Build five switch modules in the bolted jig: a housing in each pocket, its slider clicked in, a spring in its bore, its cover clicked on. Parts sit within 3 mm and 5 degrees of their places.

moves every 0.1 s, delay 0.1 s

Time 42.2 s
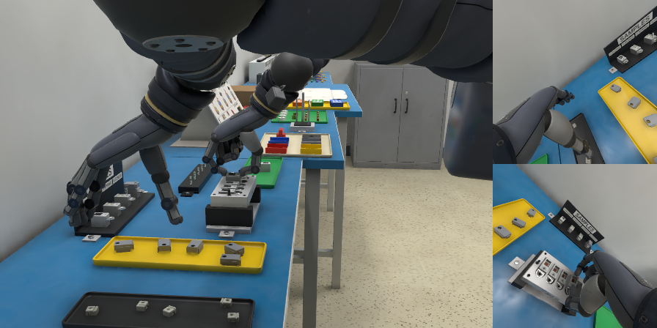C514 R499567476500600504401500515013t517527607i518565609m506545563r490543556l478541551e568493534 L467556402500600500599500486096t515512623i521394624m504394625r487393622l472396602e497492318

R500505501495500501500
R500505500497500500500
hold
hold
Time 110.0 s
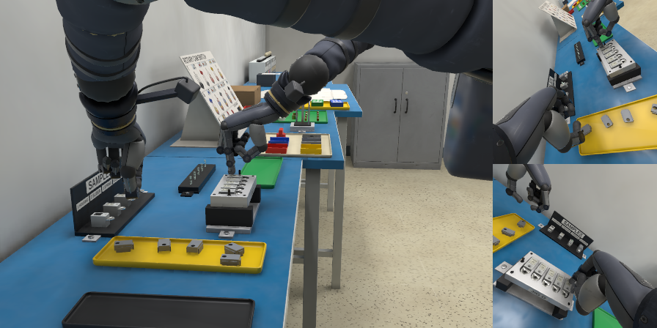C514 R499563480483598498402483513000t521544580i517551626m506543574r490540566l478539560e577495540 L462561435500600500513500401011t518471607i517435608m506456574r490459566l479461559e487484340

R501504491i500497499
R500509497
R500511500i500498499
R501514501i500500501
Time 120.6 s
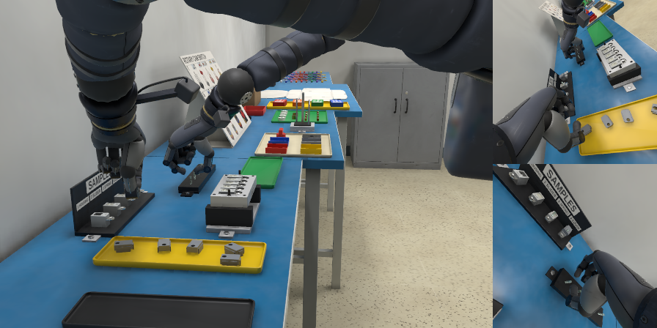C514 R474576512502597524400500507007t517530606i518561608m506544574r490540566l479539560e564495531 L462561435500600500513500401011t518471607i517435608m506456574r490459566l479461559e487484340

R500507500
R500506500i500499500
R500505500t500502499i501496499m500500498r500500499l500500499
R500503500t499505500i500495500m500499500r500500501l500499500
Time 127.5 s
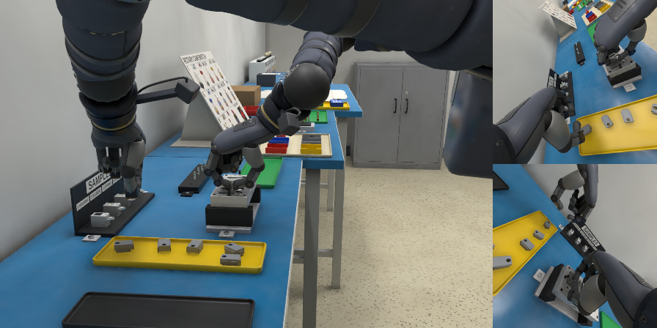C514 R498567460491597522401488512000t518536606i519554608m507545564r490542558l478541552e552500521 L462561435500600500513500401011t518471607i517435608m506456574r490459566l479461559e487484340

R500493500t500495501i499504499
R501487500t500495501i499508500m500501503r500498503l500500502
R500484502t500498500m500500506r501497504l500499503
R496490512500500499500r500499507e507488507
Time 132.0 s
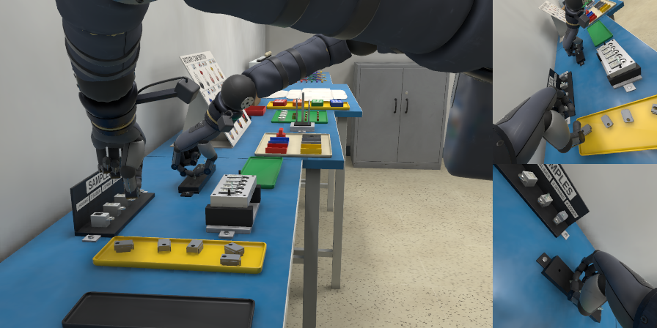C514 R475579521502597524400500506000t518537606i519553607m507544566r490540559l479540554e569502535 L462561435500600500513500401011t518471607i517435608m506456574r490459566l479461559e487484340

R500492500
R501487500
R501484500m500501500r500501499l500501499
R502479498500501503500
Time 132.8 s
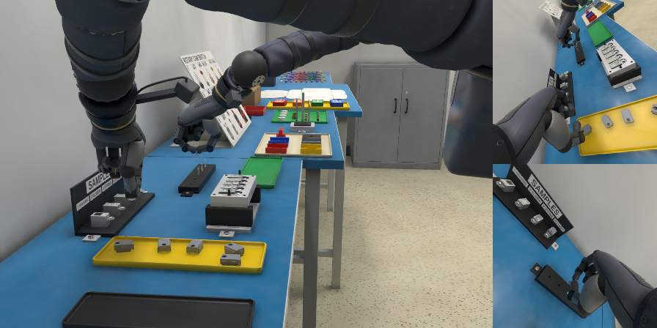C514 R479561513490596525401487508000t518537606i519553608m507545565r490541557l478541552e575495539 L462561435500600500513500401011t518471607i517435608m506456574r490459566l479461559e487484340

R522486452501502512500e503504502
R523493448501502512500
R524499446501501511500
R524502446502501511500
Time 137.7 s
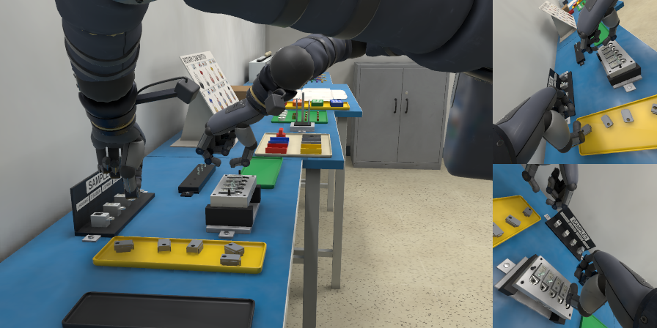C514 R493561481496597526401493511005t518532606i518562608m506543574r490540565l479539558e565503532 L462561435500600500513500401011t518471607i517435608m506456574r490459566l479461559e487484340

R482500554500499498500l500500501
R481500556500498498500l500500501
R481500556
R482504555499499498500
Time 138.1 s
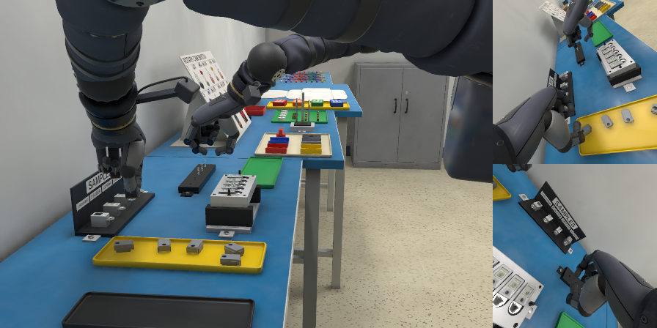C514 R485562505498597525400496509005t518532606i518562608m506543574r490540566l479539559e574501539 L462561435500600500513500401011t518471607i517435608m506456574r490459566l479461559e487484340

R483510552499499498500e508501504
R485515545500499499500e502502501
R488518537500499499500
R492520526500499499500
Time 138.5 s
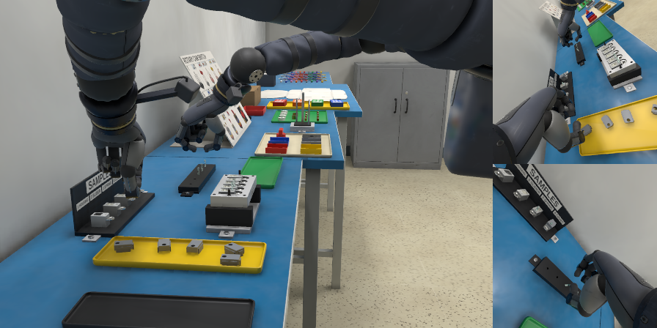C514 R479568525501597524400499507005t518532606i518562608m506543574r490540566l479539559e576503539 L462561435500600500513500401011t518471607i517435608m506456574r490459566l479461559e487484340

R494519517500499499500
R497517509
R499512503
R500506500
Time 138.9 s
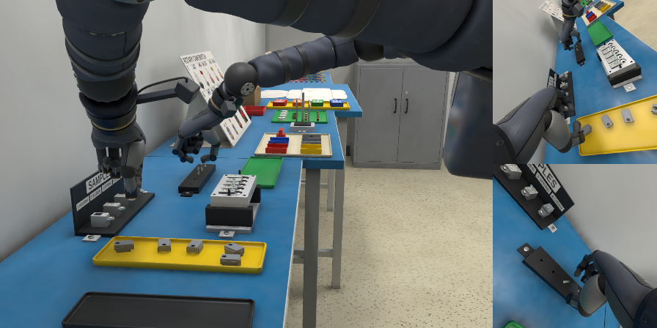C514 R477575530502597524400500506005t518532606i518562608m506543574r490540566l479539559e575506539 L462561435500600500513500401011t518471607i517435608m506456574r490459566l479461559e487484340

hold
hold
hold
R500503500
R500506500
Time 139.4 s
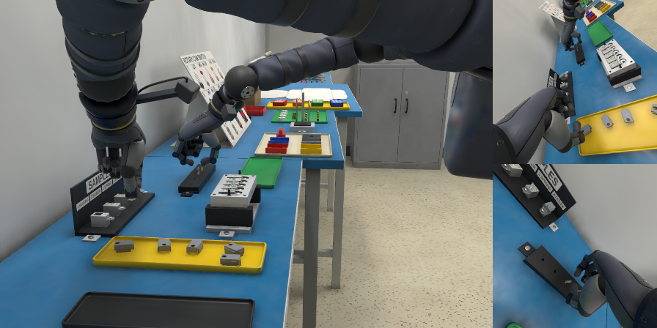C514 R477575530502597524400500506005t518532606i518562608m506543574r490540566l479539559e575507539 L462561435500600500513500401011t518471607i517435608m506456574r490459566l479461559e487484340

R500507500
R500506500
R500505500t500502500i500497499m500500499r500500499l500500499
R500504500t500503501i500497500m500501500r500500501l500500501
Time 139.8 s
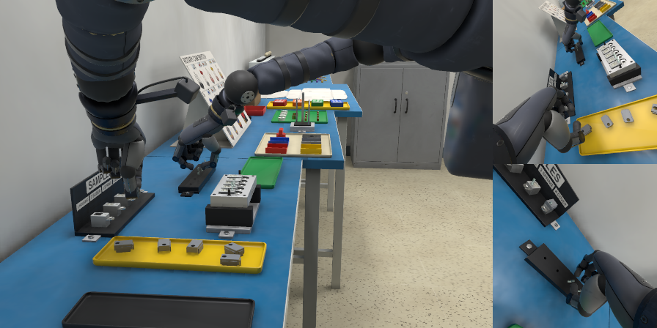C514 R477578530502597524400500506005t518532606i518562608m506543574r490540566l479539559e575508538 L462561435500600500513500401011t518471607i517435608m506456574r490459566l479461559e487484340

R500503500t500504500i500495500
Rt500503500i501496500m500500501
Ri501495500
Rt500502500i501495500
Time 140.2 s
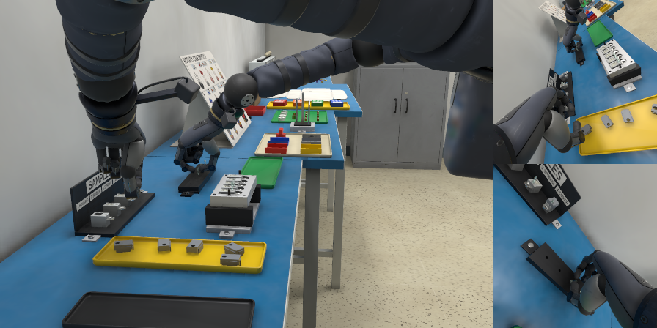C514 R477579530502597524400500506000t518536606i519557608m506544574r490540566l478539560e574509538 L462561435500600500513500401011t518471607i517435608m506456574r490459566l479461559e487484340

Ri500495500
Rt500502500i500496500
Rt500499499i500499499m500500499r500500499l500500499
Rt500502498i500497498m500500497r500500497l501500497
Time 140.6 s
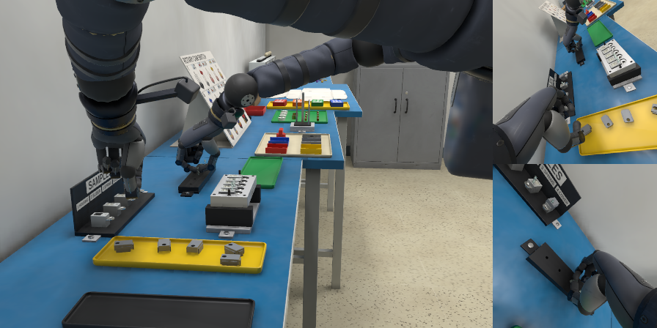C514 R477579530501597524400500506000t518537607i519553608m506543574r490540566l478539560e574509538 L462561435500600500513500401011t518471607i517435608m506456574r490459566l479461559e487484340

hold
Rt500504498i500496498m500500497r500500497
Rm500500497r500500497l501500497
Rm500500497
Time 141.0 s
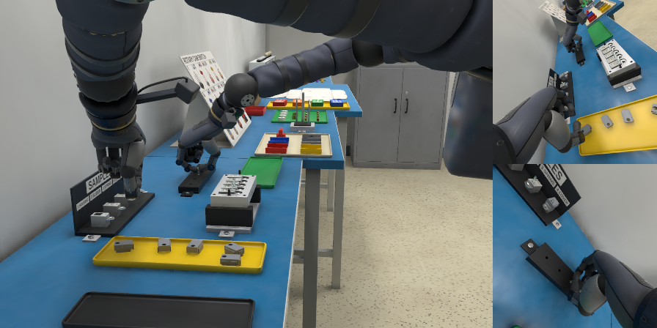C514 R477579530502597524400500506000t517537606i519552607m506543571r490540563l479539557e574509538 L462561435500600500513500401011t518471607i517435608m506456574r490459566l479461559e487484340

Rm500500497r500500497
Rm500500497r500500497l500501498
R500499500m500500497
R500496499
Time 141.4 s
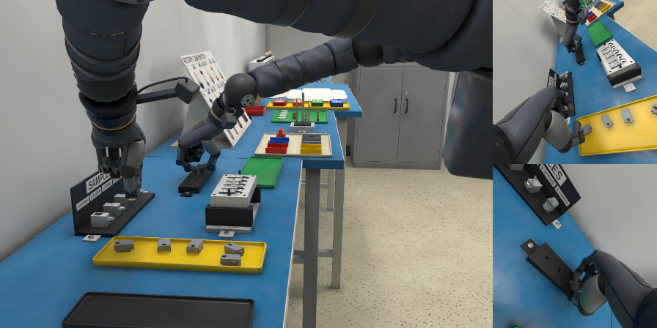C514 R477579530502597524400500506000t517537605i519552607m506544567r491540559l479540554e574509538 L462561435500600500513500401011t518471607i517435608m506456574r490459566l479461559e487484340

R500491499m500501498r499501499l500501499
R501487500
R501484499
R502479496500500503500r500501499l500501499
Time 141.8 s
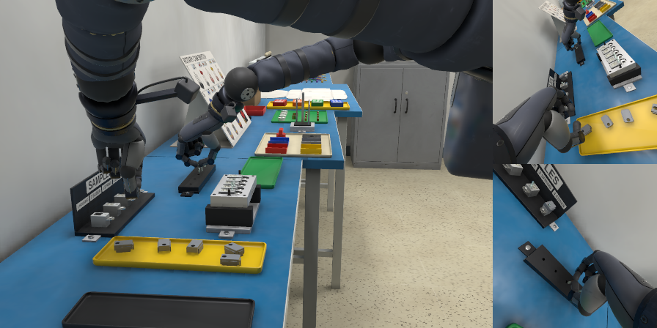C514 R477574530502597524400500506000t517537605i519552607m506545565r490541559l479541553e575507539 L462561435500600500513500401011t518471607i517435608m506456574r490459566l479461559e487484340

R504474490501501506500e510490506
R510472478501501509500e515490508
R515472466501501511500e514494507
R519477456501501511500
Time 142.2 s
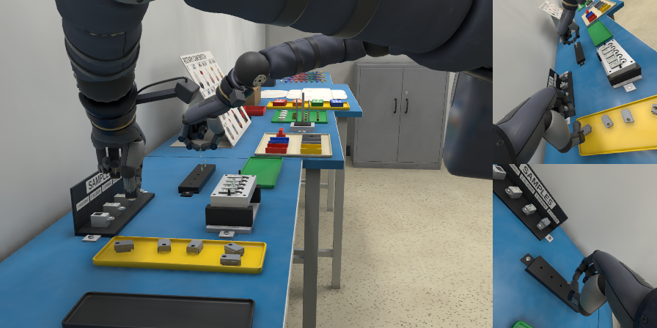C514 R480562521489596525401487508000t517537605i519552607m506545565r490541558l478542552e581503542 L462561435500600500513500401011t518471607i517435608m506456574r490459566l479461559e487484340

R522484450501501511500
R523492447501502511500
R522497445501502511500
R522500445501501512500e484518490
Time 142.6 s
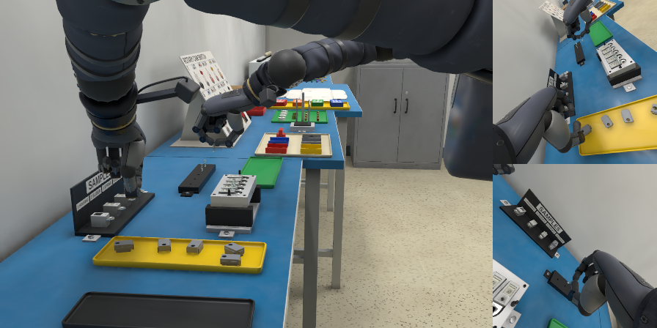C514 R490557498473592528405470510000t517537605i519552607m506545565r490541558l478542552e581508541 L462561435500600500513500401011t518471607i517435608m506456574r490459566l479461559e487484340

R522501447501501512500e480517488
R520501453501501510500
R516502460501501509500
R512507470501501508500
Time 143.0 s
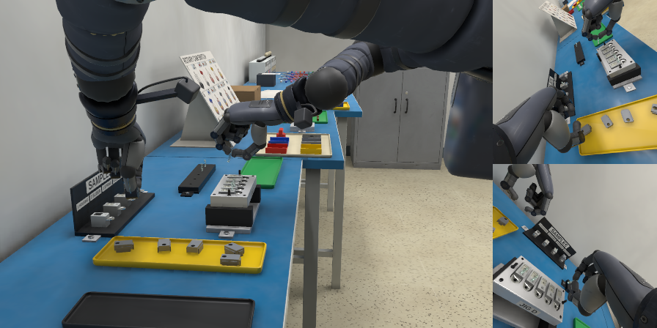C514 R498557477459586529412454510000t517537605i519552607m506545565r490541558l478542552e572517535 L462561435500600500513500401011t518471607i517435608m506456574r490459566l479461559e487484340

R509511478501501506500
R505512488501500503500
R502511496
R501506500
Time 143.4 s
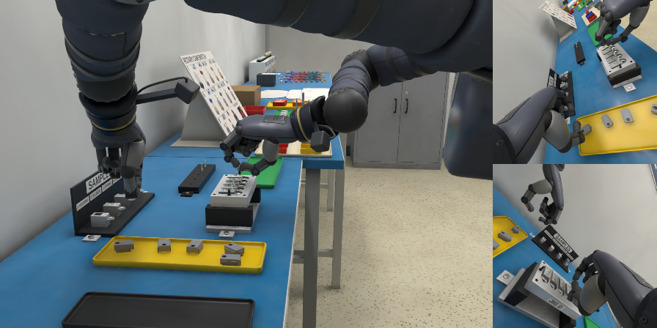C514 R500562471454583530415449510000t517537605i519552607m506545565r490541558l478542552e569523531 L462561435500600500513500401011t518471607i517435608m506456574r490459566l479461559e487484340

hold
hold
R500503500499499501500e501498501
R500506500498499502500
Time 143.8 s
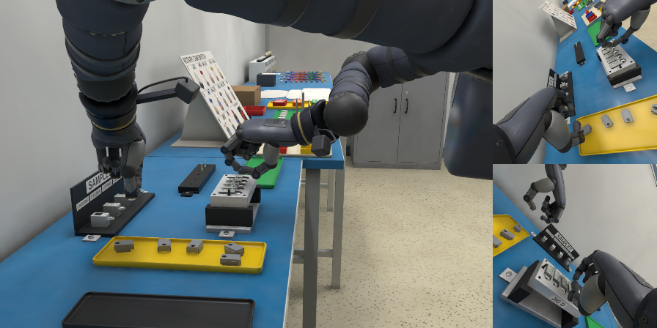C514 R500563471453583530415449510000t517537605i519552607m506545565r490541558l478542552e569523531 L462561435500600500513500401011t518471607i517435608m506456574r490459566l479461559e487484340

R501505500
R501503500500500499500
R499501500499500492500
R497500500498500485500
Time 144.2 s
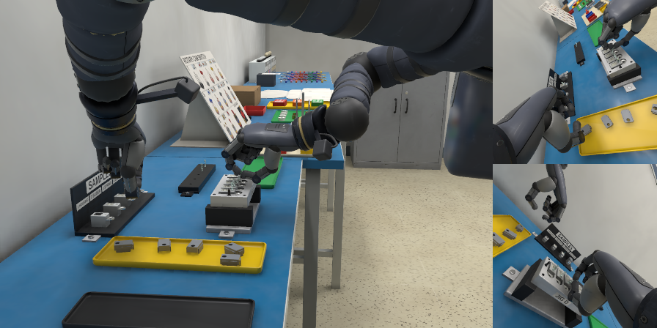C514 R500565471457586528413452511000t517537605i519552607m506545565r490541558l478542552e569523531 L462561435500600500513500401011t518471607i517435608m506456574r490459566l479461559e487484340

R496499500497500482500
R496499501497500481500e491483499
R496499501497500481500
R496499500497499482500
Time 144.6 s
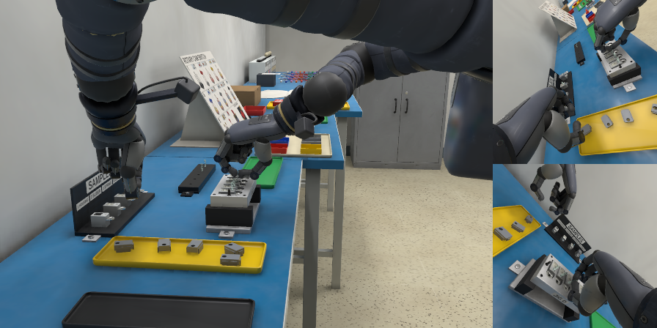C514 R500565471482595524403479512000t517537605i519552607m506545565r490541558l478542552e565517531 L462561435500600500513500401011t518471607i517435608m506456574r490459566l479461559e487484340

R497499500498500489500
R499500500500500496500
hold
R501500500
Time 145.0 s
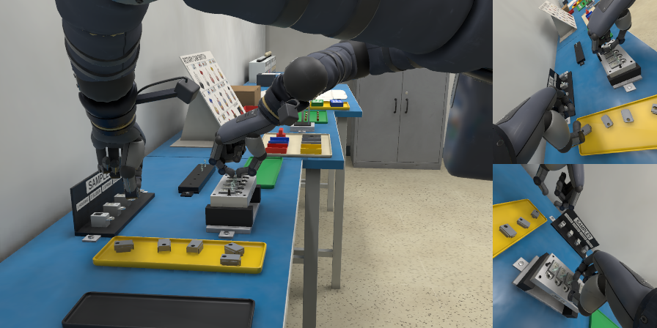C514 R499565471492597523401489512000t517537605i519552607m506545565r490541558l478542552e564515530 L462561435500600500513500401011t518471607i517435608m506456574r490459566l479461559e487484340

hold
hold
R500504500
R500508500
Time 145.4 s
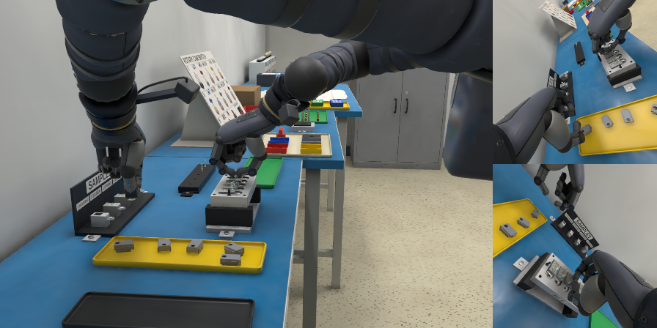C514 R499566471492597523401489512000t517537605i519552607m506545565r490541558l478542552e564515530 L462561435500600500513500401011t518471607i517435608m506456574r490459566l479461559e487484340

R501506500
hold
Rt502503499r500501499
hold
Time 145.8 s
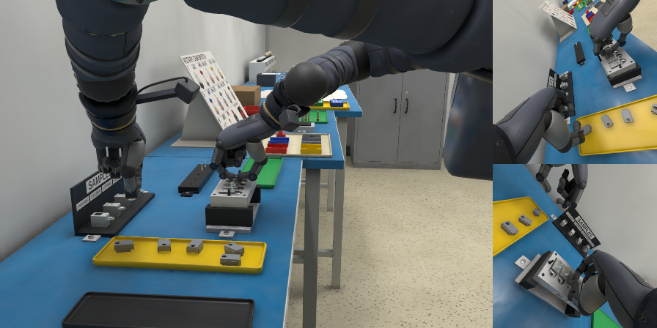C514 R499567471492597523401489512000t517537605i519552607m506545565r490542558l478542552e564516530 L462561435500600500513500401011t518471607i517435608m506456574r490459566l479461559e487484340

Rt501503500i500498499r500501500
Rt499501500i500499500r500500501
Rt499499500i500501500r500499501
Rt500498500i500502500r500499500
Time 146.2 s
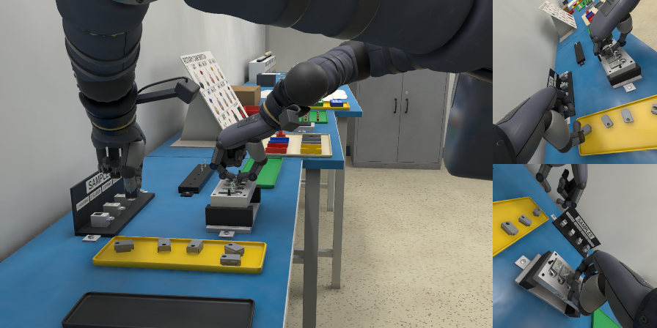C514 R499567471492597523401489512000t517537606i519553608m506545565r490542558l478542552e564516530 L462561435500600500513500401011t518471607i517435608m506456574r490459566l479461559e487484340

Rt500496500i500503499
R500497500t500495500i499504500
R500493500t500495500i499507500m500499504r500499504l500500502
R500487500t500499500m500500506l500498505
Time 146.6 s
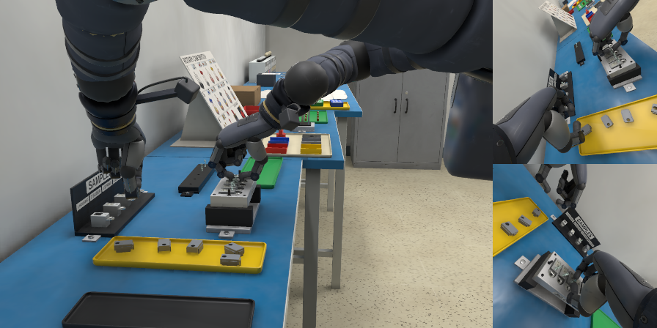C514 R499566471492597523401489512004t517532606i518558608m506544565r490541558l478541552e564516530 L462561435500600500513500401011t518471607i517435608m506456574r490459566l479461559e487484340

R499485502m500501504l500499504
R496489513i500502500m500501504r500500502l500500503e507489508
R492496526500500499500r500500502l500500502
R488500538500499498500t500499500
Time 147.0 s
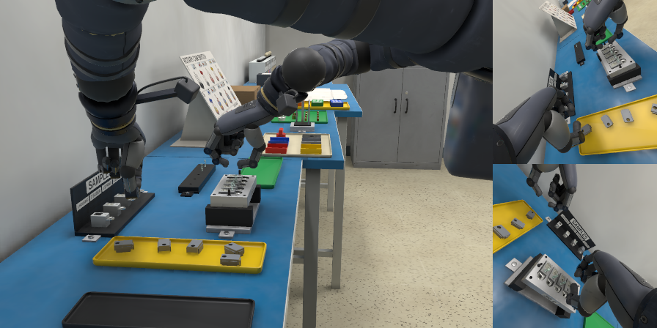C514 R497561477492597524401489512006t517533606i518562608m507545571r490540562l478541557e567512533 L462561435500600500513500401011t518471607i517435608m506456574r490459566l479461559e487484340

R485500547500499497500m500500502r500500502
R484499553500499497500r500500502l500500501
R483500556500498498500r500500502e522491513
R482501557500498498500m500499501r500500502l501499502e518492510
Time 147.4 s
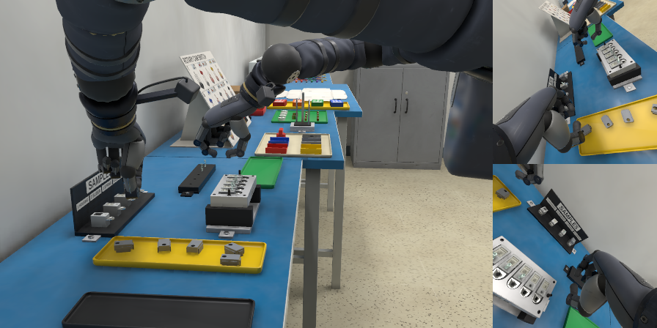C514 R490562499496597523401494510007t517532606i518562608m507545573r490540565l478540558e577509539 L462561435500600500513500401011t518471607i517435608m506456574r490459566l479461559e487484340

R482503558500499498500e514496507
R482507556500499498500e508498504
R483511553501499498500e504499502
R486513547501499499500
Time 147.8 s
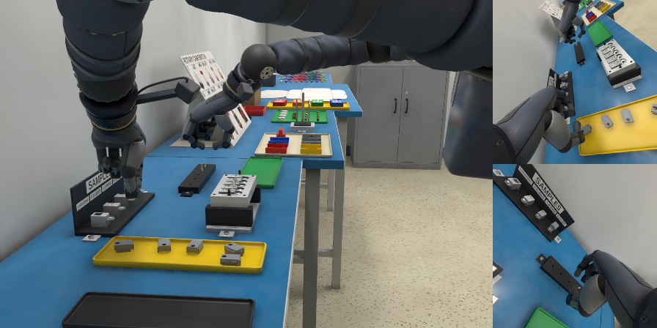C514 R483564524500597524400498508006t517532606i518562608m507544574r490540566l479539560e581507542 L462561435500600500513500401011t518471607i517435608m506456574r490459566l479461559e487484340

R488516539500499499500
R491518529500499499500
R494518520501499499500
R497515511
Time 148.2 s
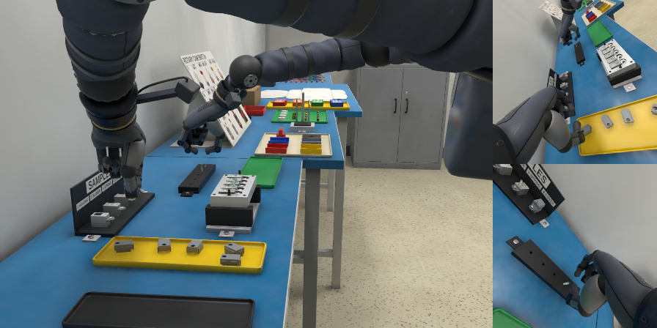C514 R478572538501597524400500506006t517532606i518562608m507544574r490540566l479539560e579510540 L462561435500600500513500401011t518471607i517435608m506456574r490459566l479461559e487484340

R499511504
R499506501
R500502500
hold
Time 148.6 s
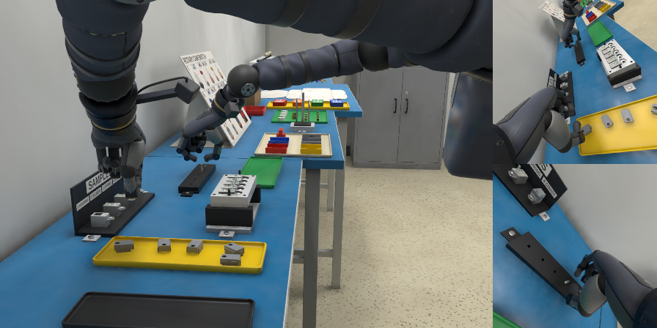C514 R478575539501597524400500506006t517532606i518562608m507544574r490540566l479539560e579512540 L462561435500600500513500401011t518471607i517435608m506456574r490459566l479461559e487484340

hold
R500503500
R500507500
R500508500
R500506500t500501500
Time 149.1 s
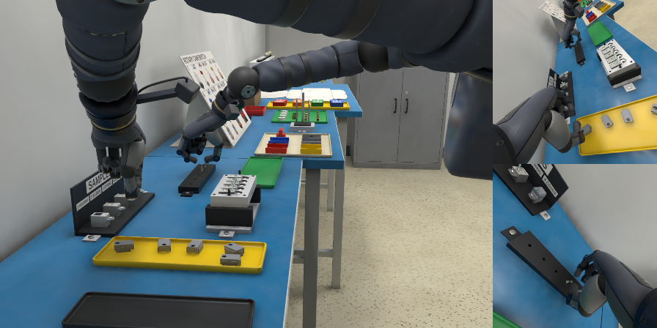C514 R478577539501597524400500506006t517532606i518562608m507544574r490540566l479539560e579513540 L462561435500600500513500401011t518471607i517435608m506456574r490459566l479461559e487484340

R500505499t500502499i500498499m500500499r500500499l500500499
R500504499t500503500i500497500m500500501r499500500l500500499
Rt500504501i500496501l500500499
Ri500496501l500500501
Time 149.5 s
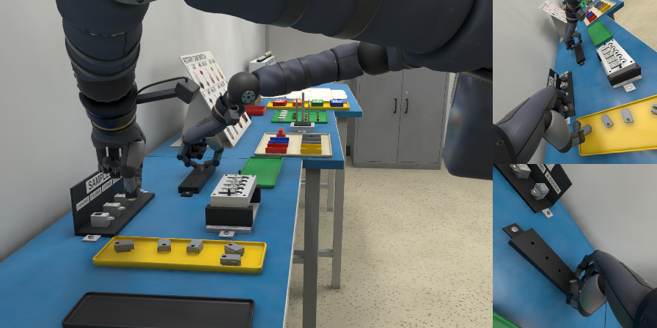C514 R478579539501597524400500506003t518534606i518560607m507543574r490540566l479539559e579514539 L462561435500600500513500401011t518471607i517435608m506456574r490459566l479461559e487484340

Ri501495500
Rt500502500i501494500
Ri501495500
Rt500498500i500499500
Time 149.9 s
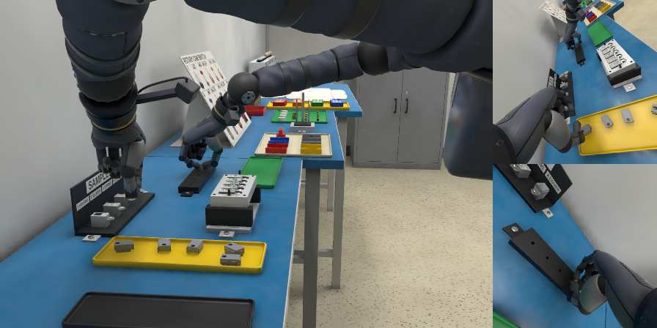C514 R478579539501597524400500506000t518537607i519555608m507544575r490540566l478539560e579514539 L462561435500600500513500401011t518471607i517435608m506456574r490459566l479461559e487484340

Rt500501498i500498498m500500498r501500499l500500499
Rt500503497i500497497m500500497r501500497l501500497
Rt501504498i501496498
Rm500500497r500500497
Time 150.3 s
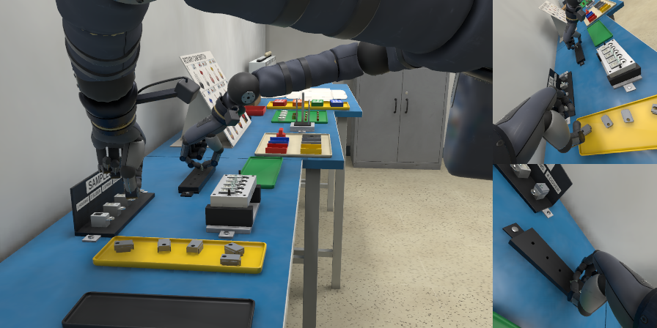C514 R478579539501597524400500506000t517537605i519553607m507544573r490540564l479539558e579514539 L462561435500600500513500401011t518471607i517435608m506456574r490459566l479461559e487484340

Rm500500497r500500497l501500497
Rt500503499m500500497
Rm500500497r500500497
R500496500m500500497r500500497l500500498
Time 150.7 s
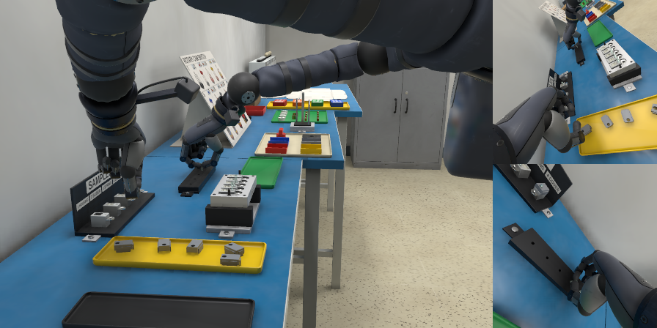C514 R478579539501597524400500506000t518537606i520553607m507544569r491540561l479539555e579514539 L462561435500600500513500401011t518471607i517435608m506456574r490459566l479461559e487484340

R500492500
R500487500m500500497r499501498l500501498
R501484499
R503479495500501503500e507488505
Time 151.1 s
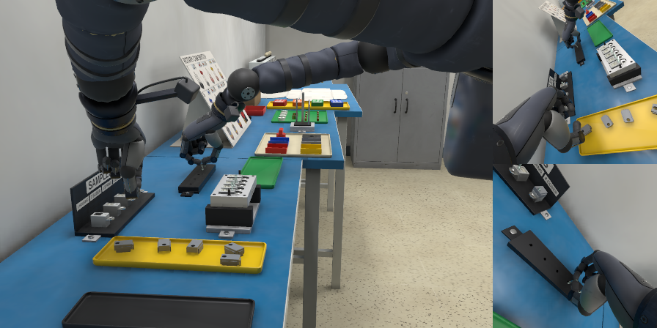C514 R478575539501597524400499506000t517537606i520553607m507544566r490540558l479540553e579512540 L462561435500600500513500401011t518471607i517435608m506456574r490459566l479461559e487484340

R506475488500501506500e512489507
R511473476501501509500i500497498m500501499r500502499l500501499
R516474463501501510500
R519479453501501511500
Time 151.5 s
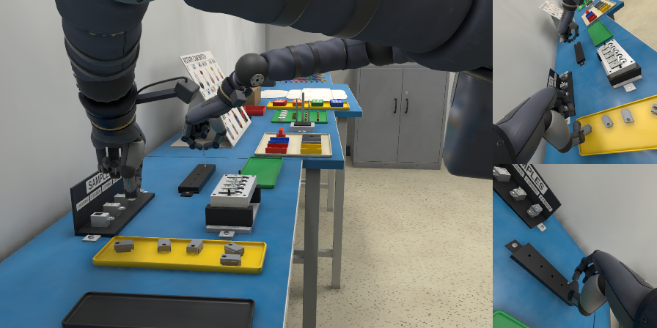C514 R481564531491596525401489508000t517537606i519553607m507544564r490541558l479541552e586509543 L462561435500600500513500401011t518471607i517435608m506456574r490459566l479461559e487484340

R520484447501501512500
R522490444501501511500
R522495443501501511500e495514496
R522498444501501511500e488516492
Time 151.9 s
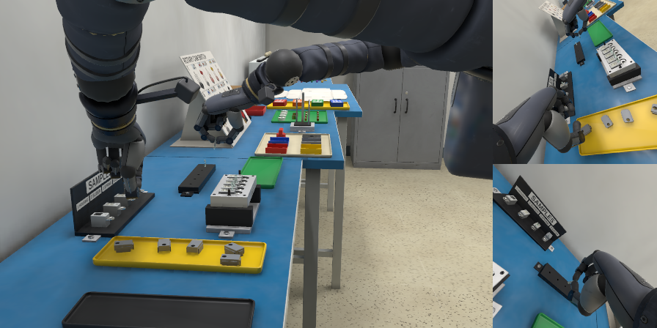C514 R490558508475593527405472509000t517537606i519552607m507545564r490542557l478541552e588514543 L462561435500600500513500401011t518471607i517435608m506456574r490459566l479461559e487484340

R521500445501502511500e483521489
R519501451502502511500e480523486
R516503458502501510500e481522486
R512506468501500508500
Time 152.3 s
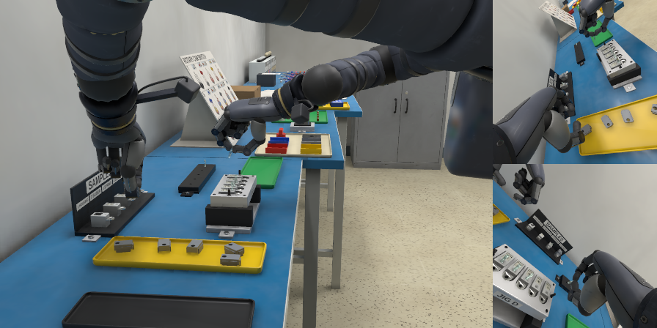C514 R498557485460587530411455510000t517537606i519552607m507545564r490542557l478541552e580523538 L462561435500600500513500401011t518471607i517435608m506456574r490459566l479461559e487484340

R509510478501501506500
R505512488
R502511495500500501500
R501507499
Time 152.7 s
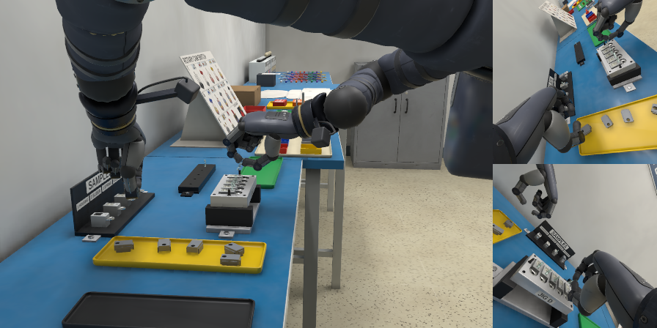C514 R501561477454583531415449511000t517537606i519552607m507545564r490542557l478541552e577530534 L462561435500600500513500401011t518471607i517435608m506456574r490459566l479461559e487484340

hold
hold
hold
R499502501497498499500
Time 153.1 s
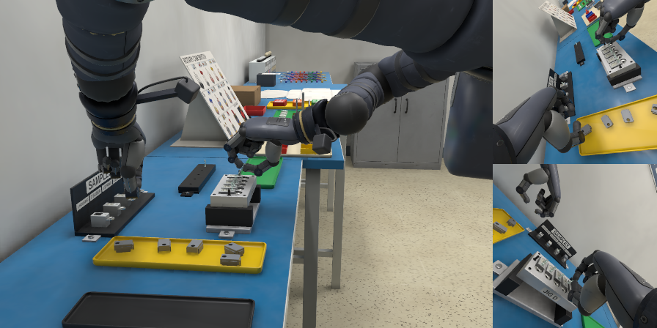C514 R501563477454583531415449510000t517537606i519552607m507545564r490542557l478541552e578530534 L462561435500600500513500401011t518471607i517435608m506456574r490459566l479461559e487484340

R498504501494497498500
R499503501
R501502500
R502501499
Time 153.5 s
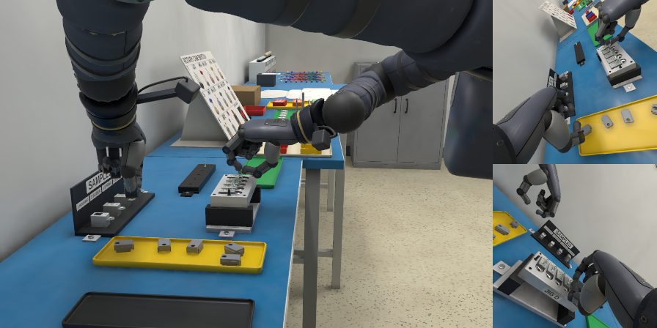C514 R501564477455585525414451511000t517537606i519552607m507545564r490542557l478541552e580530535 L462561435500600500513500401011t518471607i517435608m506456574r490459566l479461559e487484340

R502502499500500499500
R500501500499500492500
R497500501498500485500e488485500
R495499501497500481500
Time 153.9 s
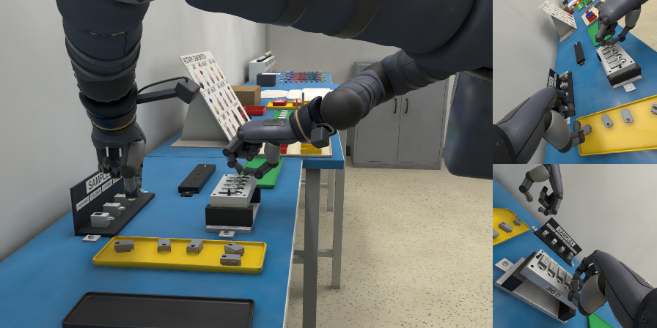C514 R501565477465590524409461512000t517537606i519553607m507545564r490542557l478541552e578527535 L462561435500600500513500401011t518471607i517435608m506456574r490459566l479461559e487484340

R495499500497500480500
R496500500497500481500
R496500500497500483500
R498500500498500489500
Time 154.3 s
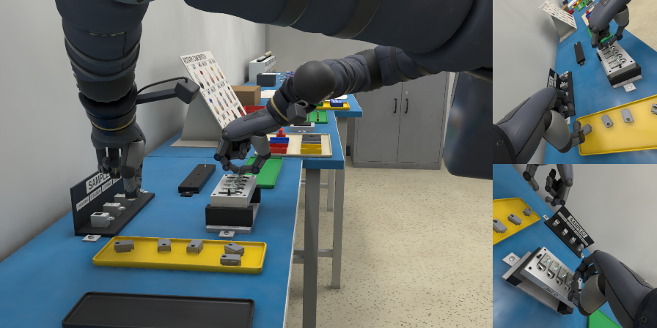C514 R500565477492598520401489513000t517537606i519553607m507545564r490542557l478541552e572521533 L462561435500600500513500401011t518471607i517435608m506456574r490459566l479461559e487484340

hold
hold
hold
R501504500
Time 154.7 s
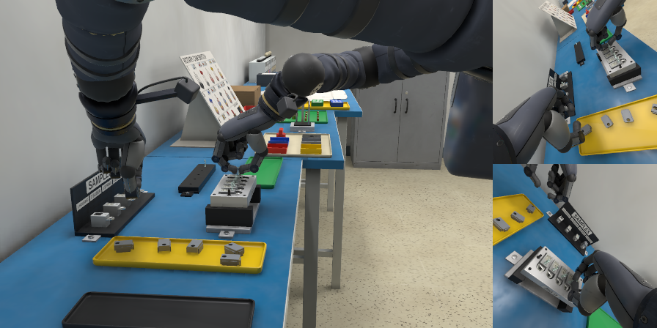C514 R500565477495598519401492513000t517537606i519553607m507545564r490542557l478541552e571521533 L462561435500600500513500401011t518471607i517435608m506456574r490459566l479461559e487484340

R500507501
R500506501
hold
hold
